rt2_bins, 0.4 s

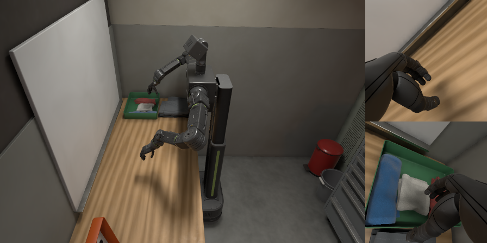R 397 -397 212, -15 9 -98, 85 -49 -17, 70, tips 12 -2 105, 18 80 105, 4 81 105, -10 81 102, -23 81 89. L 378 308 163, -1 0 -100, -100 -1 1, 30, tips 13 -18 104, 17 -61 105, 3 -61 105, -11 -61 102, -23 -62 92. Base. Camera 208 1424 1254, -3 -81 -59, -100 2 2

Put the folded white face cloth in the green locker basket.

1 128 128 128 128 128 128 33 128 128 128 128 128 128 128 128 128 128 128 128 128 128 128 128 128 128 128 128 128 158 128 128 128 128 128 128 128 128 128 128 128 128 128 128 128 128 128 128
